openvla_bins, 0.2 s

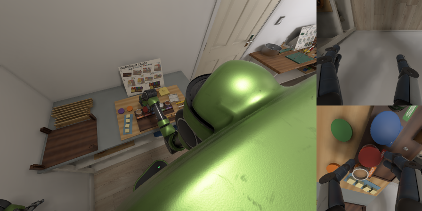R -111 20 930, 0 59 81, 78 51 -37, 66, tips 0 -42 145, 12 41 146, -12 41 146. L -640 594 544, -14 54 83, 25 83 -50, 126, tips 0 75 145, 12 -74 147, -12 -74 147. Base. Head -45 55. Camera 871, 0 -57 -82

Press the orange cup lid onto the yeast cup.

108 117 120 130 120 117 136 128 128 128 128 128 128 128 128 128 128 128 128 128 128 128 255 128 128 128 128 128 128 128 128 128 128 128 128 128 128
